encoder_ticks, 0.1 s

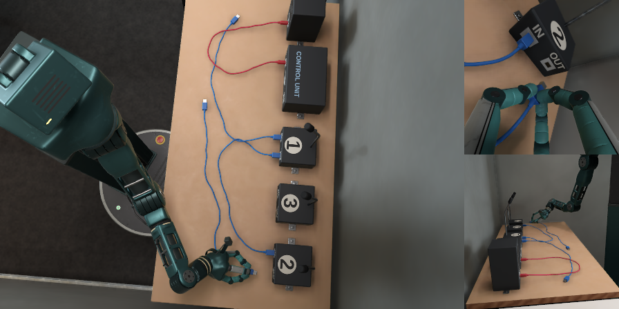R joints 35 18 79 50 -102 -2, 567 -123 57, 84 24 -49, 48 -76 43, 5, tips 0 -16 151, 1 1 144, -14 8 151. Torso joints 682. Base. Camera 483 -72 1487, -10 18 -98, 87 49 0
2451,2251,2952,2611,891,2030,5,0,-16,151,1,1,144,-14,8,151,682,0,0,2048

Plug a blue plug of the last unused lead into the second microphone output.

2452,2305,2856,2594,856,1944,4,-1,5,139,-9,-6,136,10,-11,133,682,0,0,2048
